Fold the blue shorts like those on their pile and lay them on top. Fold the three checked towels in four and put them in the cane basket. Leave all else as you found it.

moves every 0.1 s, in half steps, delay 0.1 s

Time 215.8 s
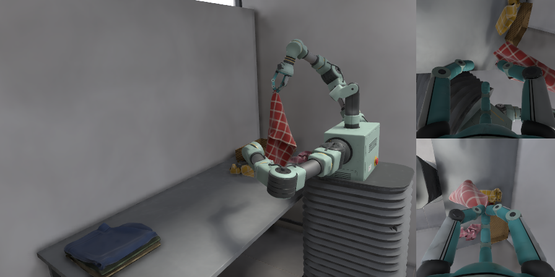C514 R594544674458591503461479590001t500491646i506504645m492505646e675530687 L558631607526558578446442561050t500533647i528484646m472484647e558605493

R504498500507482500500i465479464
R504498500506486499500
hold
hold
hold
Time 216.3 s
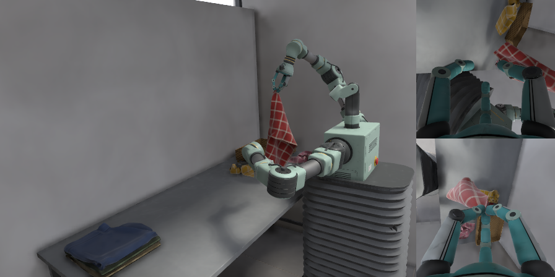C514 R594543674458591502453476585001t500491646i506504645m492505646e675530687 L558631607526558578446442561050t500533647i528484646m472484647e558605493

R504498500502500501500
hold
hold
hold
hold
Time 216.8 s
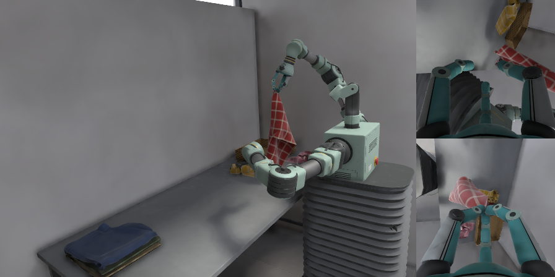C514 R594544674458591503453476585001t500491646i506504645m492505646e675530687 L558631607526558578446442561050t500533647i528484646m472484647e558605493

hold
hold
hold
hold
hold
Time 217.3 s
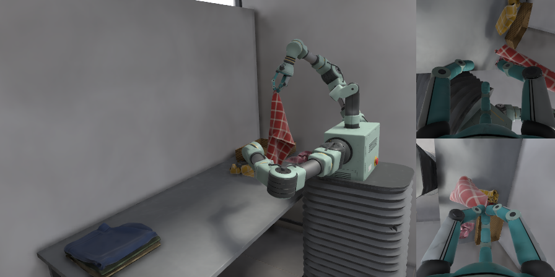C514 R594544674458591503453476585001t500491646i506504645m492505646e675530687 L558631607526558578446442561050t500533647i528484646m472484647e558605493

hold
hold
hold
hold
hold
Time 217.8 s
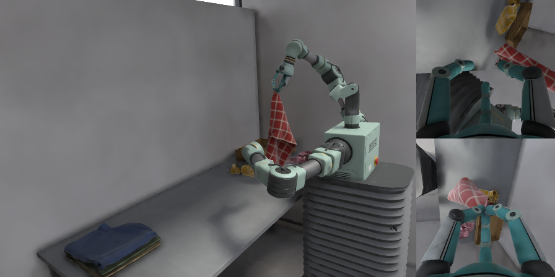C514 R594544674458591503453476585001t500491646i506504645m492505646e675530687 L558631607526558578446442561050t500533647i528484646m472484647e558605493

hold
hold
hold
hold
hold
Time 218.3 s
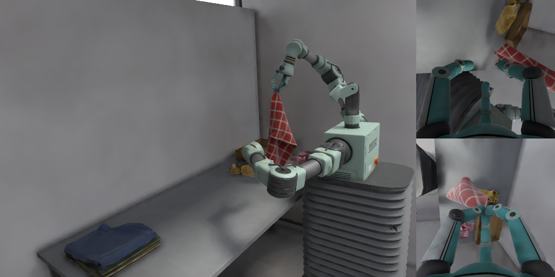C514 R594544674458591503453476585001t500491646i506504645m492505646e675530687 L558631607526558578446442561050t500533647i528484646m472484647e558605493

hold
hold
hold
hold
hold
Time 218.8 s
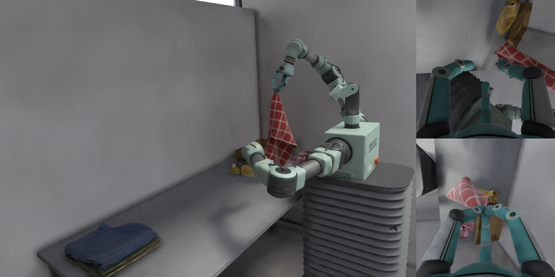C514 R594544674458591503453476585001t500491646i506504645m492505646e675530687 L558631607526558578446442561050t500533647i528484646m472484647e558605493

hold
hold
hold
hold
hold
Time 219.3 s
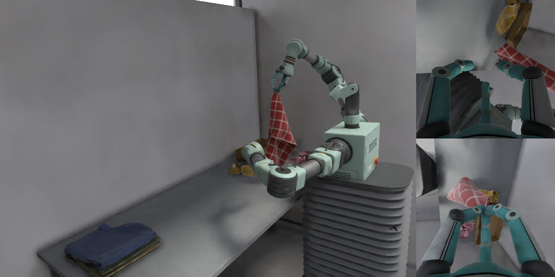C514 R594544674458591503453476585001t500491646i506504645m492505646e675530687 L558631607526558578446442561050t500533647i528484646m472484647e558605493

hold
hold
hold
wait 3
R503498499497502501500
R503500499497504501500
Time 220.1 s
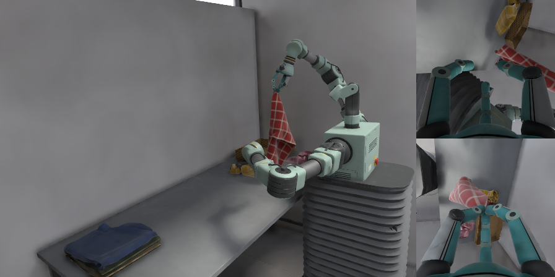C514 R594543674458591503453476585001t500491646i506504645m492505646e675530687 L558631607526558578446442561050t500533647i528484646m472484647e558605493

R503500499496508500500
R503502499494512501500
R504502498493516500500
R504504498492518502500
R504504498490522501500
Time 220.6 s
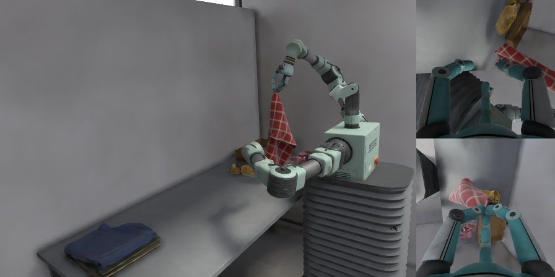C514 R594544673458591502460479589001t500491646i506504645m492505646e675530688 L558631607526558578446442561050t500533647i528484646m472484647e558605493

R503506499487524501500
R501506498486528500500
R501508498486530500500
R502508497486532500500
R502508497486532500500
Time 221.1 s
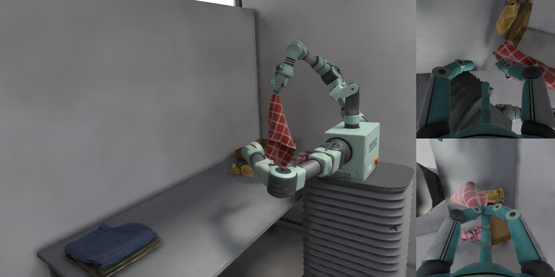C514 R594546673458591502477487596001t500491646i506504645m492505646e675531689 L558631607526558578446442561050t500533647i528484646m472484647e558605493

R502506497485532502500
R502506497485532502500
R501508498485534502500
R501508498485534502500
R502508497486534500500
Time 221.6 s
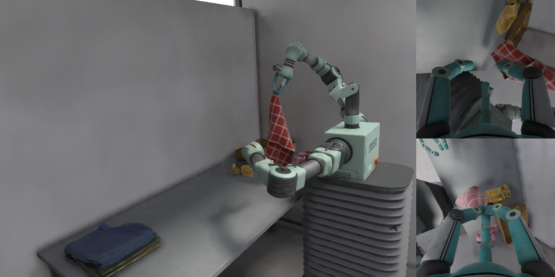C514 R593548672458590502499497600001t500491646i506504645m492505646e675532690 L558631607526558578446442561050t500533647i528484646m472484647e558605493

R502508497486532500500
R502508497486532500500
R499508497483532501500
R501506498483532501500
R501508498483532501500e499500502
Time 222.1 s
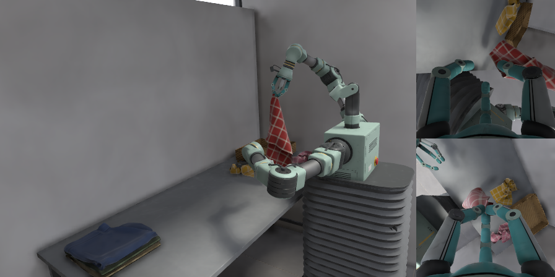C514 R593550672458591503522507597001t500491646i507504645m492505646e675532691 L558631607526558578446442561050t500533647i528484646m472484647e558605493

R502508497485532502500
R502508497485534502500
R502506497485534502500
R502508497486534500500
R501508498486532500500
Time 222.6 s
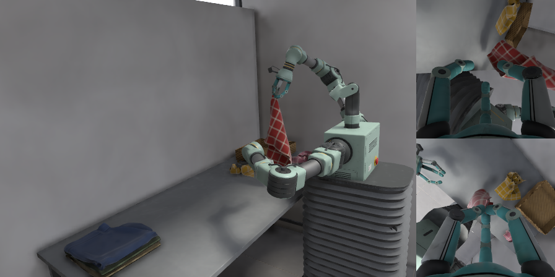C514 R592552671458591502543518588001t500491646i507504645m493505646e675532691 L558631607526558578446442561050t500533647i528484646m472484647e558604493

R501508498486532500500
R501508498485532502500
R502508497483532501500
R502508497483532501500
R502506497483532501500
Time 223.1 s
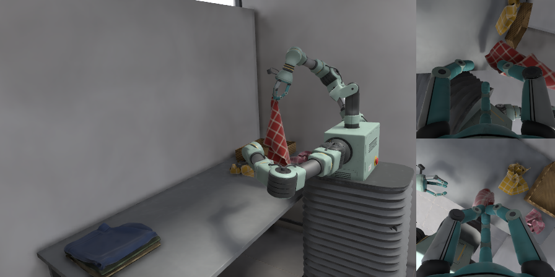C514 R592554671458591502562527574001t500491646i507504645m493505646e675533692 L558631607526558578446442561050t500533647i528484646m472484647e558604493

R502506497486532500500
R502506497486532500500
R501506498487532501500
R501506498487530501500
R501506498487526501500
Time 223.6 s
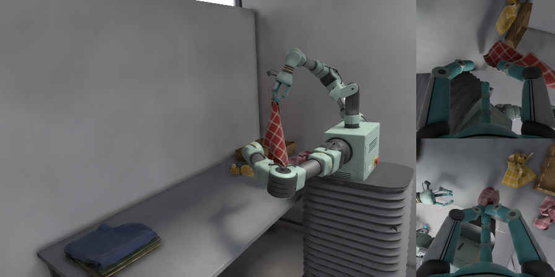C514 R591556670458591502576534555001t500491646i507503645m493505646e675534692 L558631607526558578446442561050t500533647i528484646m472484647e558604493

R504506498488522500500
R504504498490520501500
R503502499493516500500
R503502499494514501500
R503500499494510501500
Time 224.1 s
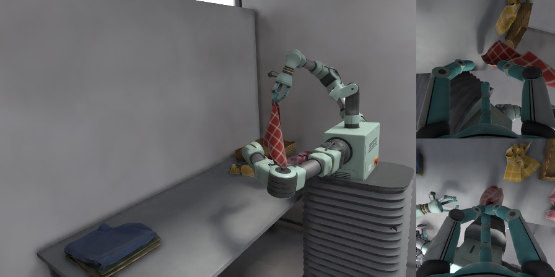C514 R591557670458591502583538541001t500491646i507503645m493505646e675534693 L558631607526558578446442561050t500533647i528484646m472484647e558604493

R503500499
hold
hold
hold
hold
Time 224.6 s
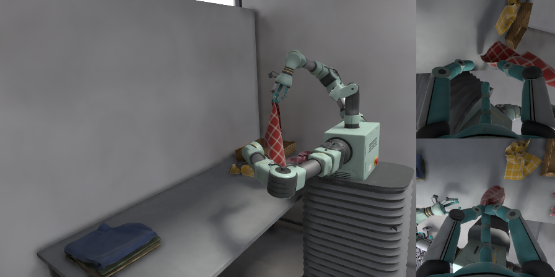C514 R591557670458591502584539537001t500491646i507503645m493505646e675534693 L558631607526558578446442561050t500533647i528484646m472484647e558604493

hold
hold
hold
hold
hold
hold
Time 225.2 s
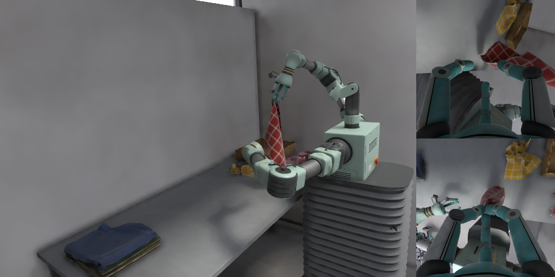C514 R591557670458591502584539537001t500491646i507503645m493505646e675534693 L558631607526558578446442561050t500533647i528484646m472484647e558604493

hold
hold
hold
hold
hold
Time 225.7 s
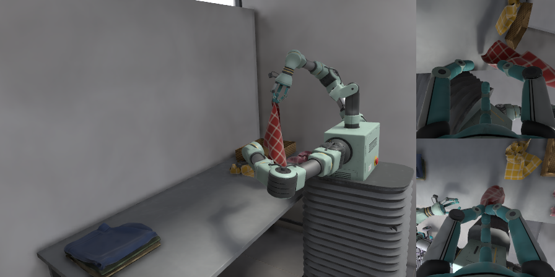C514 R591557670458591502584539537001t500491646i507503645m493505646e675534693 L558631607526558578446442561050t500533647i528484646m472484647e558604493

hold
hold
hold
hold
hold
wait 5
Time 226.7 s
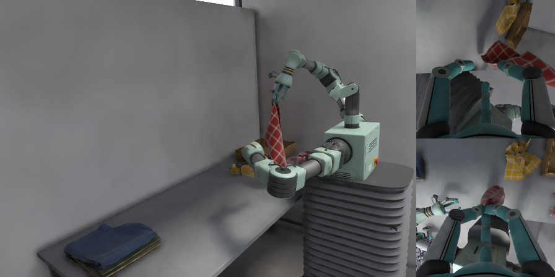C514 R591557669458591502584539537001t500491646i507503645m493505646e675534693 L558631607526558578446442561050t500533647i528484646m472484647e558604493

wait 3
R505500503 L505498503t500497500i498501500m503502500
R507502504 L506498506496500502500t500495500i496502500m504502500
R511504509501502498500 L510498511493500503500t500495500m504502500
R513508510 L513498513490502505500t500495500i496502500m504502500
R517510515 L515500517487502506500t500499500i499501500m501501500
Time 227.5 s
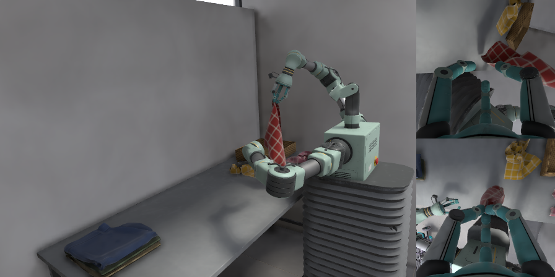C514 R592558671458591502585538537001t500491646i507503645m493505646e675535694 L558631608525560576447443563040t500527647i524486646m476486647e556604495

R517514518499500497500 L518502521484502507500t500492497i490506496m510506496
R521518523 L522504525483502508500t500499500i498501500m502501500
R522520525500500496500 L526504530480502509500t500493498i492505497m508505497
R525522528 L528506531479502511500t500503502i503498502m497498502
R525524528500500496500 L528506534479502511500t500502501
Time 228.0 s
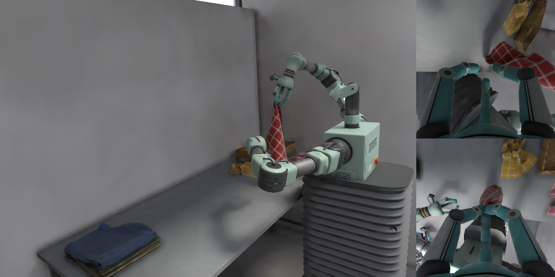C514 R595562675460592502586536537001t500491646i507503645m493505646e678537698 L562633613523570568451448570026t500521645i518490644m482490645e549601504

R527526529 L530508535479502511500i504498502e458468571
R527526529499500497500 L532510536479502511500
R528526531499502497500 L533510537478502510500
R528526531500502496500 L532512539478502510500
R529528532 L534512540478502510500
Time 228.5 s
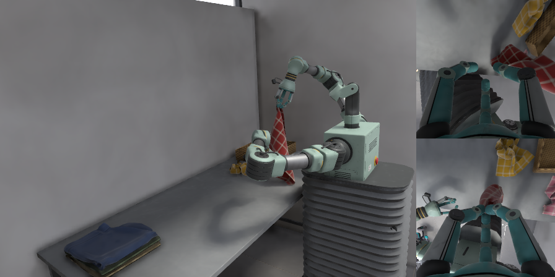C514 R600568681462593502586534537001t500491646i507503645m493505646e683540703 L568636620519581556455456578034t500525646i521488646m478487647e541595519

R529530532500500493500 L536514541478502510500
R531532534 L537514542479502508500
R531534534500500493500 L538516545479502508500
R530534535500500493500 L539518548479502508500
R532534536500500493500 L540520549478502510500e489464623
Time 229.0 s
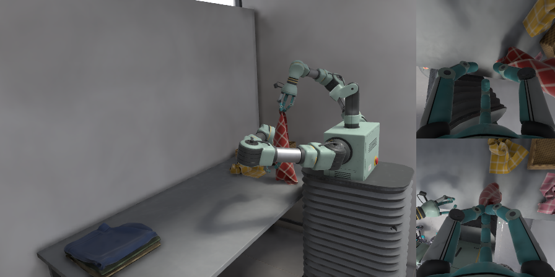C514 R606575688466594502588531537001t500491646i507503645m493505646e688544707 L574639629515589543458466585034t500525646i521488646m478487647e536588540

R532536536500500493500 L542522550478502510500e497462626
R533538537 L542524550478502510500
R533540537499500494500 L544526551476502508500
R535540538499500494500 L544526551478502510500
R533538537500500493500 L544526551479502508500
